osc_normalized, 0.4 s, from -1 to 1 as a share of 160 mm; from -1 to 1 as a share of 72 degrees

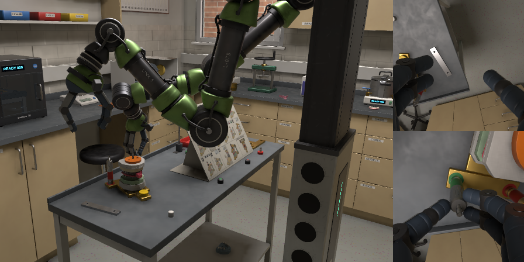R 543 110 116, 0 5 -100, 4 100 5, 13, tips 0 -17 146, 12 13 147, -12 12 146. L 386 459 333, 0 0 -100, 40 92 0, 56, tips 0 37 145, 12 -36 147, -12 -36 147. Base. Camera -330 1049 590, 52 -81 -29, -84 -55 2

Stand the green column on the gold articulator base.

[0.001, 0.000, 0.009, 0.022, 0.010, 0.575, 0.71, 0.000, -0.009, 0.001, 0.000, 0.021, 0.002, 0.000, 0.015, 0.000, -0.001, -0.002, 0.001, 0.000, 0.000, 0.000, 0.10, 0.000, 0.000, 0.000, 0.000, 0.000, 0.000, 0.000, 0.000, 0.000, 0.000, 0.000, 0.000]
